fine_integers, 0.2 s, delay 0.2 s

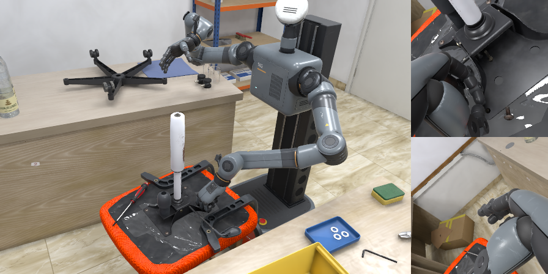R 513 -141 1109, 48 77 -42, 74 -62 -27, 96, tips 17 -13 122, 29 106 124, 6 107 125, -18 107 121. L 554 210 641, -20 -10 -98, -98 2 19, 0, tips 17 -38 107, 24 -52 109, 6 -44 75, -13 -40 67. Camera 1092 1025 1584, -45 -71 -54, -86 52 3
51287,-14093,110888,-20692,-7609,-11187,9600,1684,-1268,12194,2905,10595,12350,560,10698,12462,-1797,10677,12109,55427,21004,64085,20631,-20767,-955,0,1716,-3781,10739,2437,-5187,10862,560,-4378,7456,-1310,-4022,6672

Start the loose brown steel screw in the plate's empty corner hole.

51285,-14081,110893,-20690,-7611,-11191,9600,1682,-1267,12195,2905,10593,12350,560,10697,12462,-1797,10676,12109,55674,21261,63801,20628,-20800,-958,46,1706,-3890,10658,2432,-4950,10800,560,-4383,7377,-1310,-4027,6593
